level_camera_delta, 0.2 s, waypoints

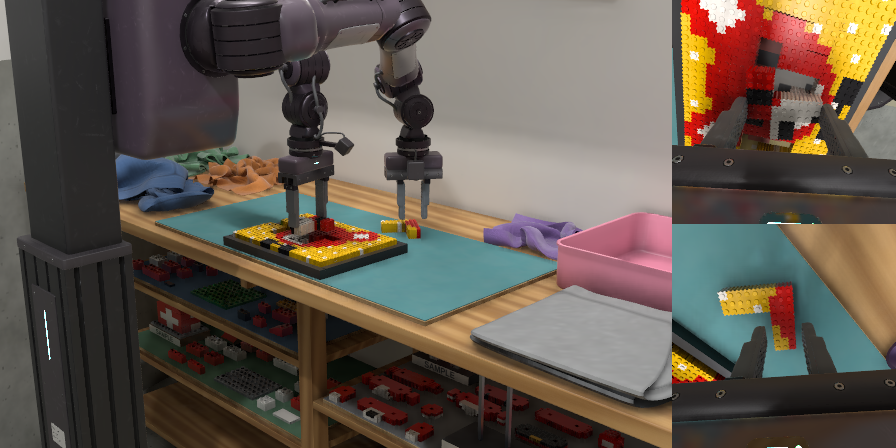R 146 482 1746, 0 100 0, 100 0 6, 34. L -63 459 1648, 0 100 0, -62 0 -79, 70. Base. Camera 538, -1 28 96, 100 2 0

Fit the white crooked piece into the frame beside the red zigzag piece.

R499500500501501500500 L515505488500519500490 B500500500
